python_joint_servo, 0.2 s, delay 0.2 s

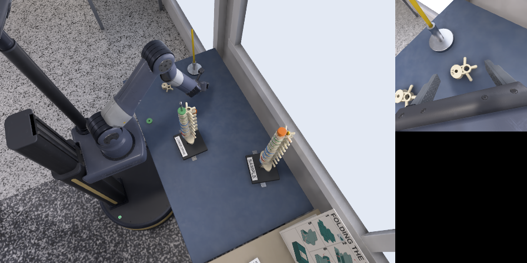R joints -13 60 92 100 28 -136, 563 224 81, 37 56 -74, 83 -55 0, 95. Torso joints 535. Base. Camera 253 -581 1287, 14 40 -91, 92 -39 -3
arm.servo_j([-0.230, 1.047, 1.607, 1.745, 0.488, -2.378])
arm.gripper.move(0.095)
torso.move(0.535)
base.move(0.000, 0.000, 0.000)

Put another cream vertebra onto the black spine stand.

arm.servo_j([-0.239, 1.079, 1.580, 1.763, 0.485, -2.392])
